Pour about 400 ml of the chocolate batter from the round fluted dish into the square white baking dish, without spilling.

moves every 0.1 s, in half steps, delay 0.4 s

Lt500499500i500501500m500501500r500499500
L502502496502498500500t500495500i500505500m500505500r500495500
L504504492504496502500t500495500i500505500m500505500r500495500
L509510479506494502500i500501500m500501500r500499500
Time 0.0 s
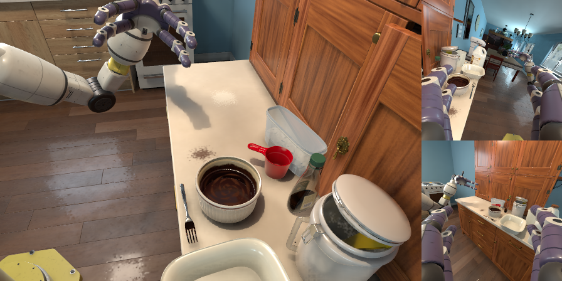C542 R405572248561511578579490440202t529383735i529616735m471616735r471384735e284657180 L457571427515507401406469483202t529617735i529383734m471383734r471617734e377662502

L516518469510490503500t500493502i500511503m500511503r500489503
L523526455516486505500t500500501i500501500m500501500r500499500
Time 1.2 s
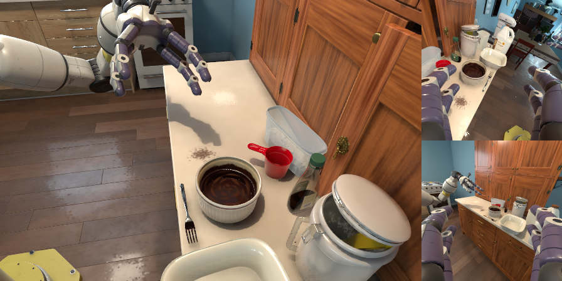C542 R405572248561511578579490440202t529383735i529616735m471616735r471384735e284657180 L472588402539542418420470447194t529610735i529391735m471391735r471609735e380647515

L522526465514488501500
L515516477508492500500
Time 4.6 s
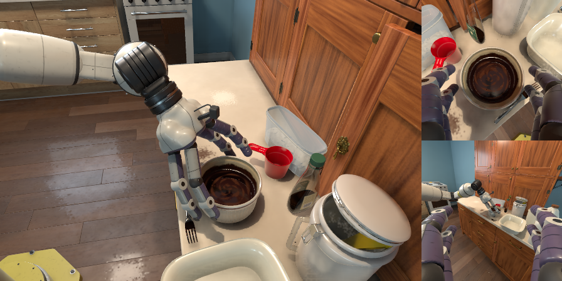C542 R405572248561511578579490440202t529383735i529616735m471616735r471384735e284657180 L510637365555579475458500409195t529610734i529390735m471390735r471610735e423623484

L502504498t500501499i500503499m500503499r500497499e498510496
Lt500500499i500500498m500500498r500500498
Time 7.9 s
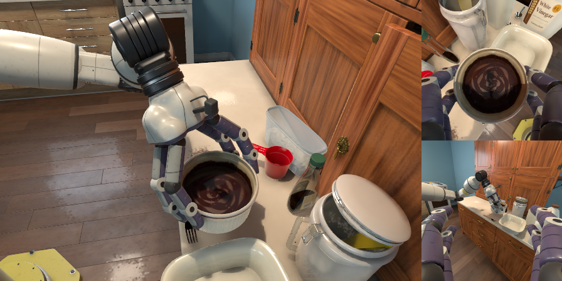C542 R405572248561511578579490440202t529383735i529616735m471616735r471384735e284657180 L504617341542583462432501427153t530589734i529411735m471413735r471586735e436615462

L481474453512508507500e522432457
L484476463510506507500e518432463
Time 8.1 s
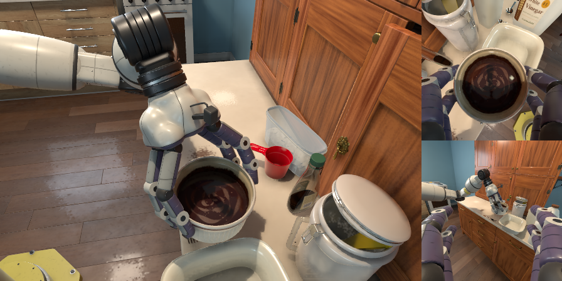C542 R405572248561511578579490440202t529383735i529616735m471616735r471384735e284657180 L502615334535585462426500432153t530589734i529411735m471413735r471586735e438613456

L486478471508504508500e512446469
L489482479506502506500t500464499i500553496m500552495r500450495e509458475
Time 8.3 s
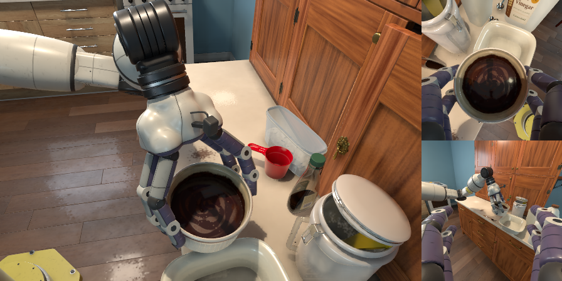C542 R405572248561511578579490440202t529383735i529616735m471616735r471384735e284657180 L499614329529589464422500438153t530589734i529411735m471413735r471586735e441609448

L493484484504500504500e505464488
L496486492e504472496
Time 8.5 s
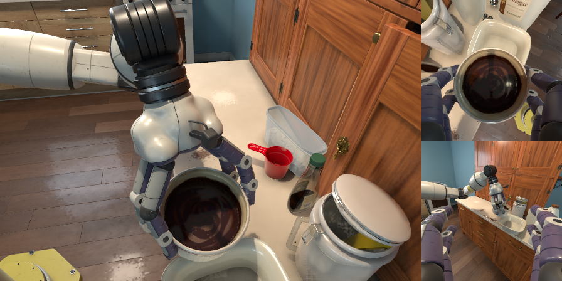C542 R405572248561511578579490440202t529383735i529616735m471616735r471384735e284657180 L497613323524591468420500440153t530589734i529411735m471413735r471586735e443602443

L496486498500500500500e502480502
hold
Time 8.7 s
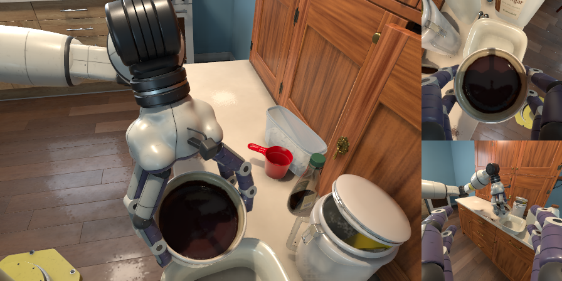C542 R405572248561511578579490440202t529383735i529616735m471616735r471384735e284657180 L496612320521593471419500442153t530589734i529411735m471413735r471586735e445596439

hold
hold
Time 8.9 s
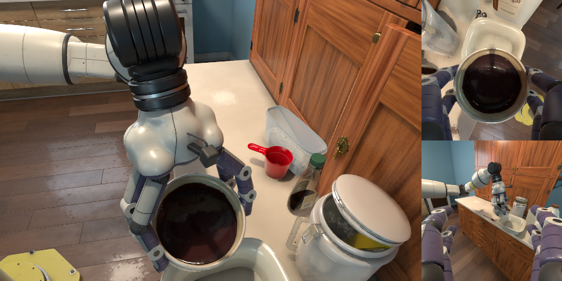C542 R405572248561511578579490440202t529383735i529616735m471616735r471384735e284657180 L495611318519594473419500442153t530589734i529411735m471413735r471585735e445592437

hold
hold
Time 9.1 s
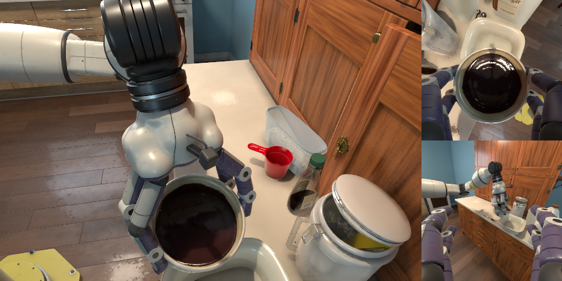C542 R405572248561511578579490440202t529383735i529616735m471616735r471384735e284658180 L495611318519595474419500442153t530589734i529411735m471413735r471585735e446590437

hold
hold
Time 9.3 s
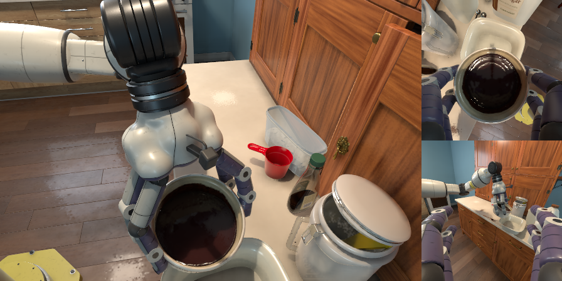C542 R405572248561511578579490440202t529383735i529616735m471616735r471384735e284657180 L495611318519594473419500442153t530589734i529411735m471413735r471585735e446590437

hold
hold
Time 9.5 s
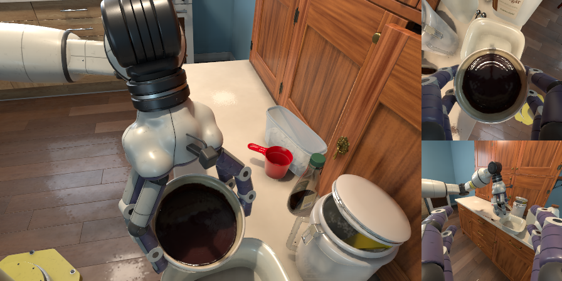C542 R405572248561511578579490440202t529383735i529616735m471616735r471384735e284657180 L495611318519594473419500442153t530589734i529411735m471413735r471585735e446590437

hold
L498488502
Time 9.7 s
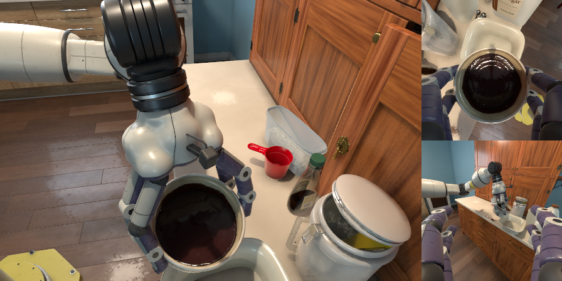C542 R405572248561511578579490440202t529383735i529616735m471616735r471384735e284657180 L495611318519594473419500442153t530589734i529411735m471413735r471585735e446590437

hold
L496488502
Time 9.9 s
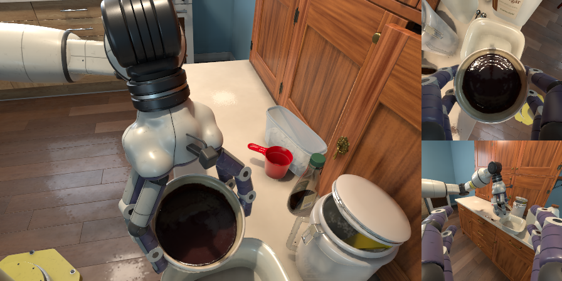C542 R405572248561511578579490440202t529383735i529616735m471616735r471384735e284657180 L495611318519594473419500442153t530589734i529411735m471413735r471585735e446590437

hold
L498490502502500500500
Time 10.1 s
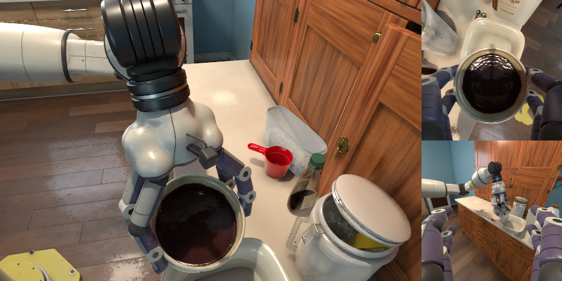C542 R405572248561511578579490440202t529383735i529616735m471616735r471384735e284657180 L495611318519594473419500442153t530589734i529411735m471413735r471585735e446590437

hold
hold
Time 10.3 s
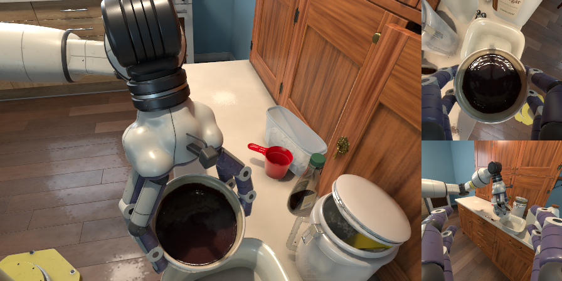C542 R405572248561511578579490440202t529383735i529616735m471616735r471384735e284657180 L495611318519594473419500442153t530589734i529411735m471413735r471585735e446590437

hold
hold
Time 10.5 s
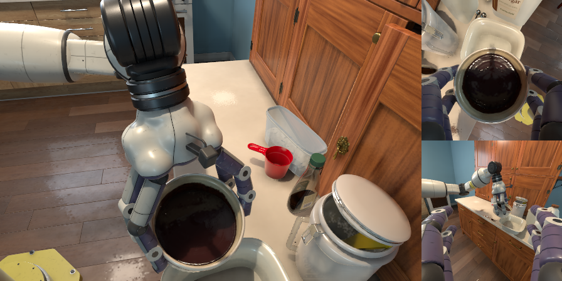C542 R405572248561511578579490440202t529383735i529616735m471616735r471384735e284657180 L495611318519594473419500442153t530589734i529411735m471413735r471585735e446590437

hold
hold
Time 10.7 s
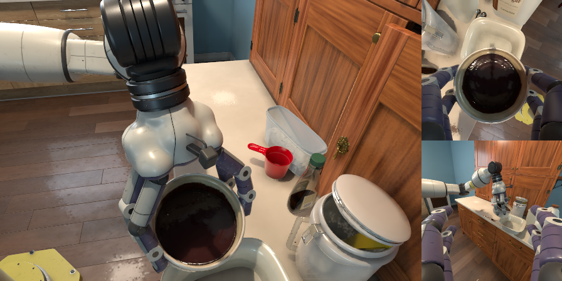C542 R405572248561511578579490440202t529383735i529616735m471616735r471384735e284657180 L495611318519595474419500442153t530589734i529411735m471413735r471585735e446590437

hold
hold
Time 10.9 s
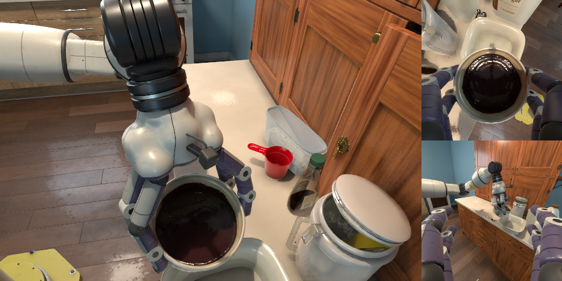C542 R405572248561511578579490440202t529383735i529616735m471616735r471384735e284657180 L495611318519595474419500442153t530589734i529411735m471413735r471585735e446590437

hold
hold
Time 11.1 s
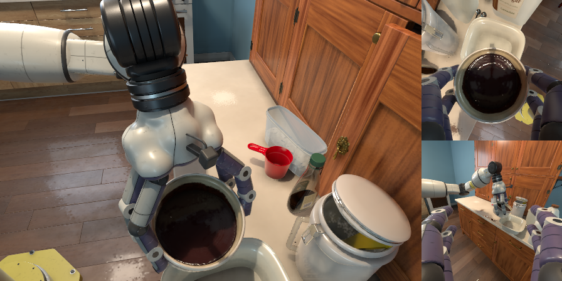C542 R405572248561511578579490440202t529383735i529616735m471616735r471384735e284657180 L495611318519595474419500442153t530589734i529411735m471413735r471585735e446590437

hold
hold
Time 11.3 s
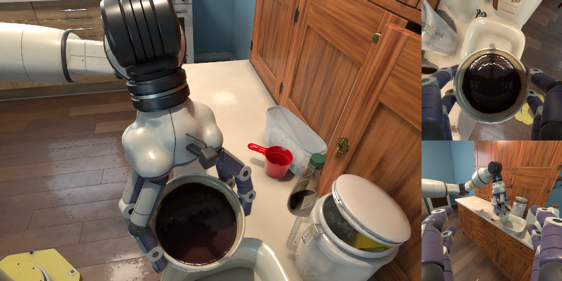C542 R405572248561511578579490440202t529383735i529616735m471616735r471384735e284657180 L495611318519595474419500442153t530589734i529411735m471413735r471585735e446590437

hold
hold
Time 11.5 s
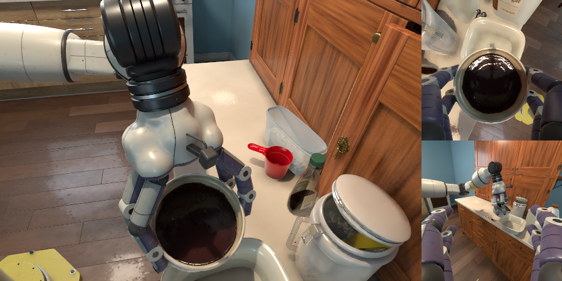C542 R405572248561511578579490440202t529383735i529616735m471616735r471384735e284657180 L495611318519595474419500442153t530589734i529411735m471413735r471585735e446590437

hold
hold
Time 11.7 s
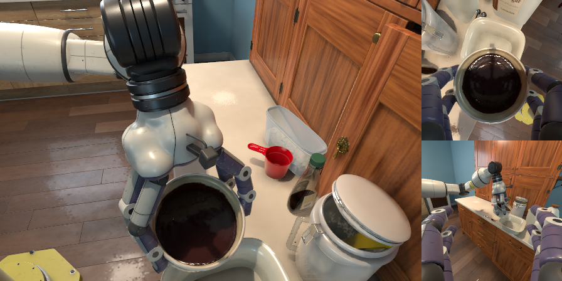C542 R405572248561511578579490440202t529383735i529616735m471616735r471384735e284657180 L495611318519595474419500442153t530589734i529411735m471413735r471585735e446590437

hold
hold
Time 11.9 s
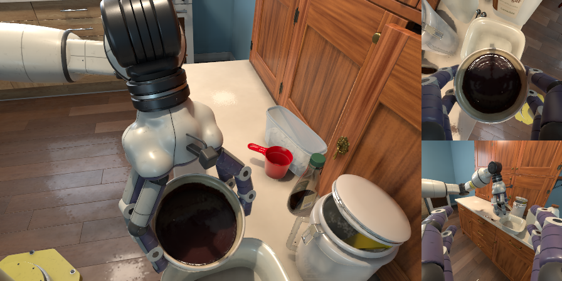C542 R405572248561511578579490440202t529383735i529616735m471616735r471384735e284657180 L495611318519595474419500442153t530589734i529411735m471413735r471585735e446590437

hold
hold
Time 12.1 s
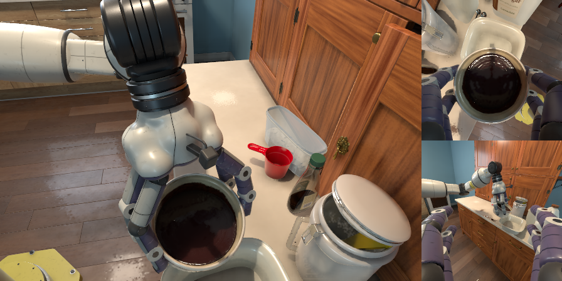C542 R405572248561511578579490440202t529383735i529616735m471616735r471384735e284657180 L495611318519595474419500442153t530589734i529411735m471413735r471585735e446590437

hold
hold
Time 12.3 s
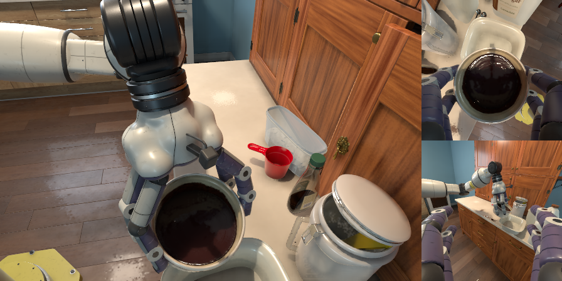C542 R405572248561511578579490440202t529383735i529616735m471616735r471384735e284657180 L495611318519595474419500442153t530589734i529411735m471413735r471585735e446590437

hold
hold
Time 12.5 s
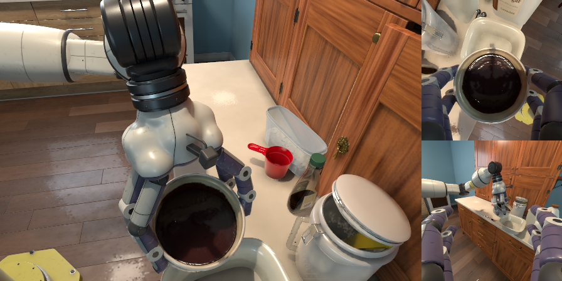C542 R405572248561511578579490440202t529383735i529616735m471616735r471384735e284657180 L495611318519595474419500442153t530589734i529411735m471413735r471585735e446590437

hold
hold
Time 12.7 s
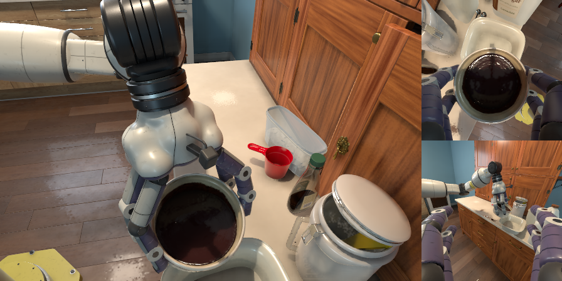C542 R405572248561511578579490440202t529383735i529616735m471616735r471384735e284657180 L495611318519595474419500442153t530589734i529411735m471413735r471585735e446590437

hold
hold
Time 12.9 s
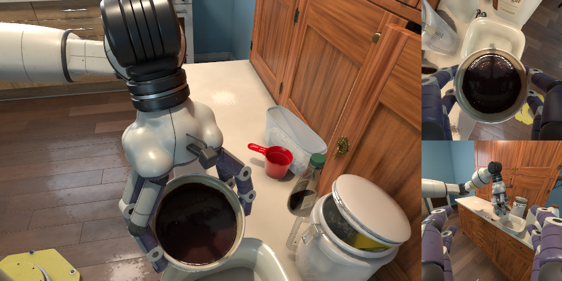C542 R405572248561511578579490440202t529383735i529616735m471616735r471384735e284657180 L495611318519595474419500442153t530589734i529411735m471413735r471585735e446590437

hold
hold
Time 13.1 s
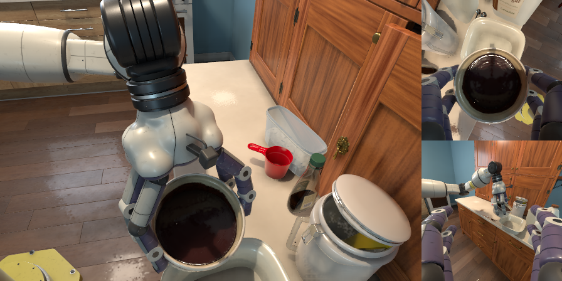C542 R405572248561511578579490440202t529383735i529616735m471616735r471384735e284657180 L495611318519595474419500442153t530589734i529411735m471413735r471585735e446590437

hold
L498488500502500502500e500490500
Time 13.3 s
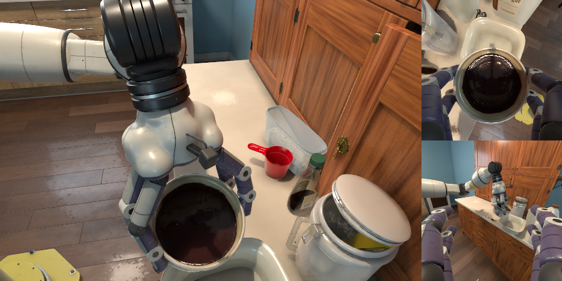C542 R405572248561511578579490440202t529383735i529616735m471616735r471384735e284657180 L495611318519595474419500442153t530589734i529411735m471413735r471585735e446590437

L498486500504500504500e502476496
L498484500506500506500e503464490
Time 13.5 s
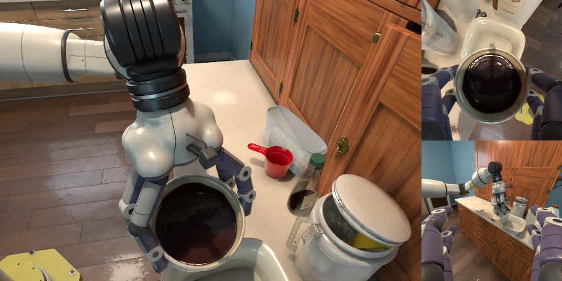C542 R405572248561511578579490440202t529383735i529616735m471616735r471384735e284657180 L495611318519595474419500442153t530589734i529411735m471413735r471585735e446590437

L498484498508500506500e503458486
L500484498510500505500e503454482
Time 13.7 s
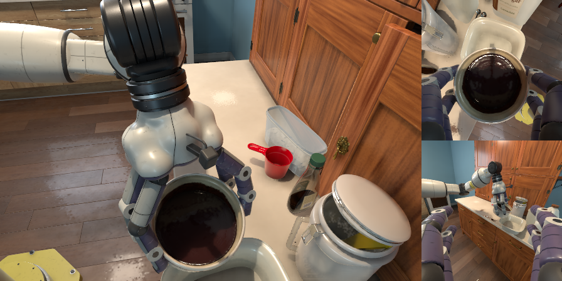C542 R405572248561511578579490440202t529383735i529616735m471616735r471384735e284657180 L495611318519595474419500442153t530589734i529411735m471413735r471585735e446590437

L500484498510500507500e503456476
L500486500510500507500e501466478
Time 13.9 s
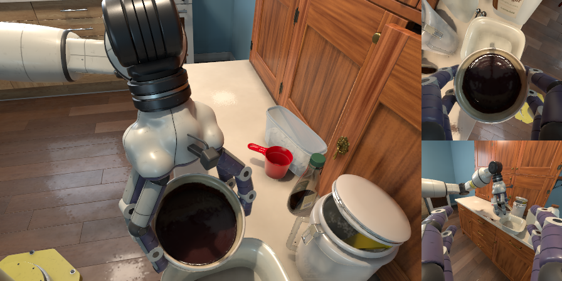C542 R405572248561511578579490440202t529383735i529616735m471616735r471384735e284657180 L495611318518595475419500442153t530589734i529411735m471413735r471585735e446588436

L500484498510500505500e501468478
Re498500498 L498484500510500505500e501466478
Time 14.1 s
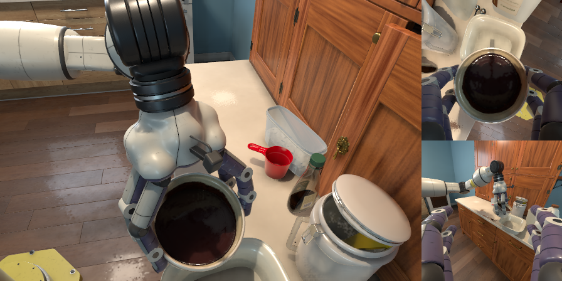C542 R405572248561511578579490440202t529383735i529616735m471616735r471384735e284657180 L495610318516596478419500442153t530589734i529411735m471413735r471585735e446584435

L500484496510500505500e499456476
L502486498510500505500e498458474
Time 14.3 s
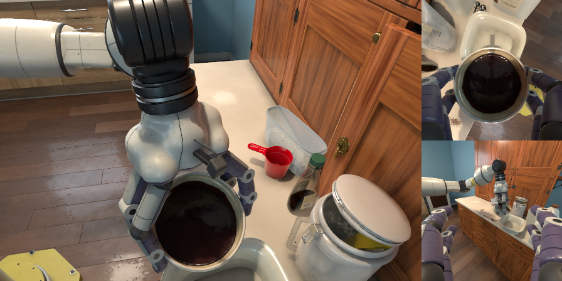C542 R405572248561511578579490440202t529383735i529616735m471616735r471384735e284658180 L495610318513597482419500442153t530589734i529411735m471413735r471585735e447580432

L502484496510500505500e496462472
L500484498510500505500e496464470
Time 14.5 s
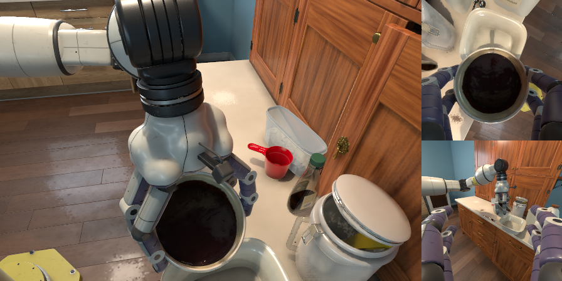C542 R405572248561511578579490440202t529383735i529616735m471616735r471384735e283657181 L495610318510598485419500442153t530589734i529411735m471413735r471585735e447577430

L500486496510500505500e496462468
L502486496510500505500e494462470
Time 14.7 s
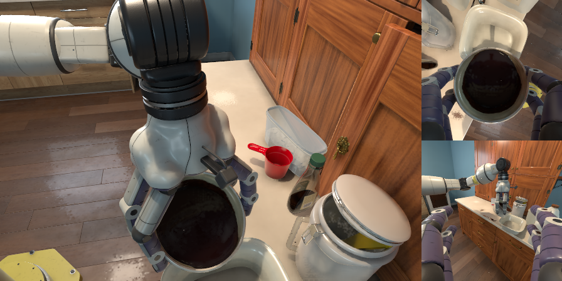C542 R405572248561511578579490440202t529383735i529616735m471616735r471384735e283657180 L495609318508599489418500442153t530589734i529411735m471413735r471585735e447573427

Re498500498 L502486496510500505500e494470470
L500488496508498504500e494468470
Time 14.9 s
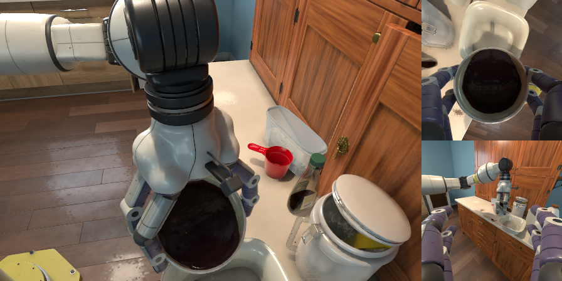C542 R405572248561511578579490440202t529383735i529616735m471616735r471384735e283657180 L495609318505600492418500442153t530589734i529411735m471413735r471585735e446570424

L502488498506498504500e495470478
L500486500504500502500e495470486
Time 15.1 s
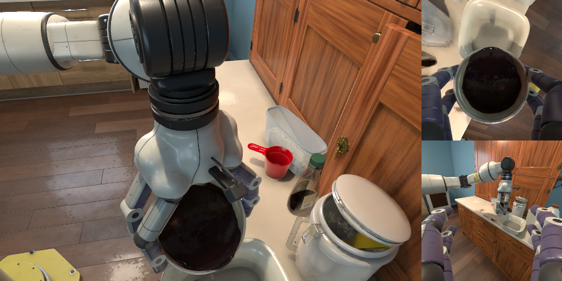C542 R405572248561511578579490440202t529383735i529616735m471616735r471384735e283657180 L495609317502600496418500442153t530589734i529411735m471413735r471585735e446566420

L500484500504500500500e495474488
L500488498504500500500e494480492
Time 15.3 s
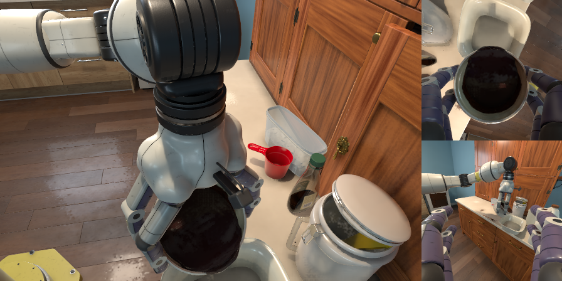C542 R405572248561511578579490440202t529383735i529616735m471616735r471384735e283657180 L495608317499600500418499442153t530589734i529411735m471413735r471585735e446563417

Le496480494
L498488500502500502500e496478492
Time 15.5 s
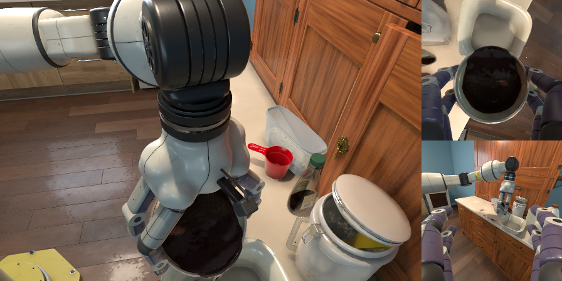C542 R405572248561511578579490440202t529383735i529616735m471616735r471384735e283657180 L495609317498600502419499442153t530589734i529411735m471413735r471585735e445561414

L498488500502500502500e494478496
Le496478494
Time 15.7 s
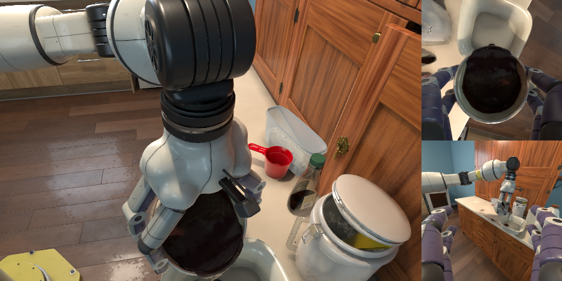C542 R405572248561511578579490440202t529383735i529616735m471616735r471384735e283657180 L495608317497600504419500442153t530589734i529411735m471413735r471585735e445558413

L500488498502500500500e494478496
Le496476492
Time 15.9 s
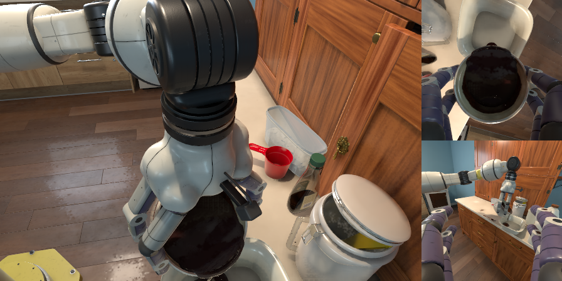C542 R405572248561511578579490440202t529383735i529616735m471616735r471384735e283657180 L496608317497600505419500442153t530589734i529411735m471413735r471585735e444557413

L498488500502500502500e494478494
L500490500502500502500e494482494
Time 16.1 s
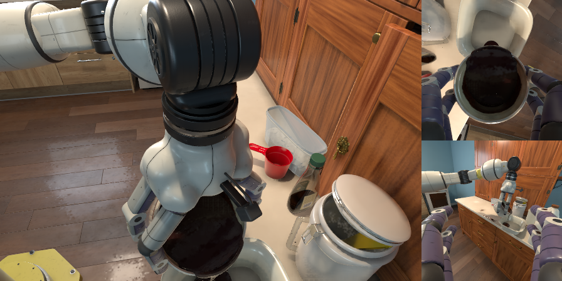C542 R405572248561511578579490440202t529383735i529616735m471616735r471384735e283657180 L495608317496600505419500442153t530589734i529411735m471413735r471585735e444555412

Le496482492
L500490500502500500500e494478494
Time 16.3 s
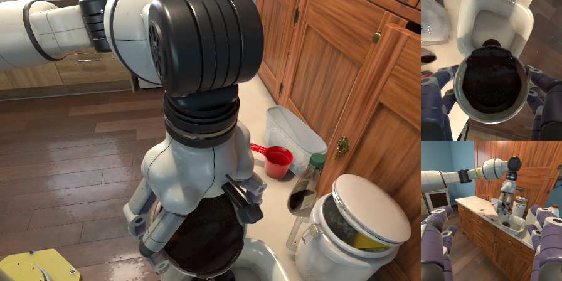C542 R405572248561511578579490440202t529383735i529616735m471616735r471384735e283657180 L496608317496600506419500442153t530589734i529411735m471413735r471585735e443553412

L500490500502500500500e494478492
L500488500502500502500e494484492
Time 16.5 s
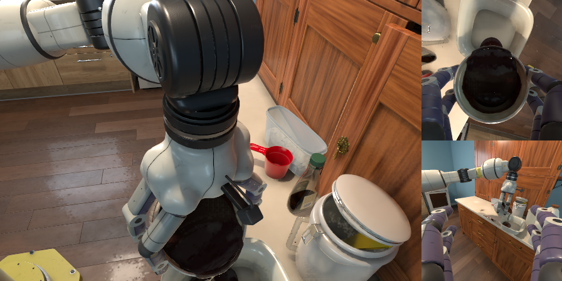C542 R405572248561511578579490440202t529383735i529616735m471616735r471384735e283657180 L495608317495600507418500442153t530589734i529411735m471413735r471585735e443551411

L498488500502500502500e497494488
Le498492492
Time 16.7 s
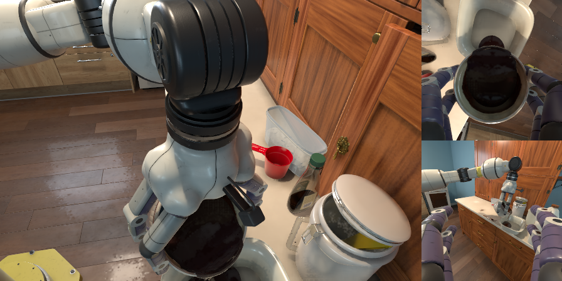C542 R405572248561511578579490440202t529383735i529616735m471616735r471384735e283657180 L496608317495600507418500442153t530589734i529411735m471413735r471585735e443550411

L498492498502500500500
L500490498504500500500e493488488
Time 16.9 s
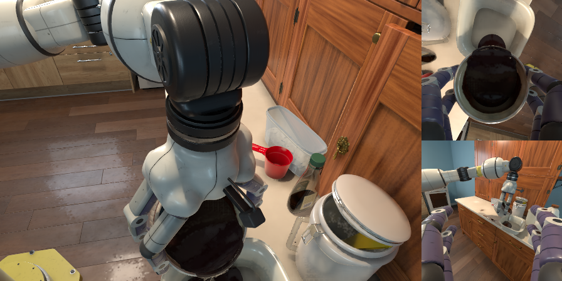C542 R405572248561511578579490440202t529383735i529616735m471616735r471384735e283657180 L496608317495600508418500442153t530589734i529411735m471413735r471585735e442548410

L500490498504500502500e493486484
Le493484488
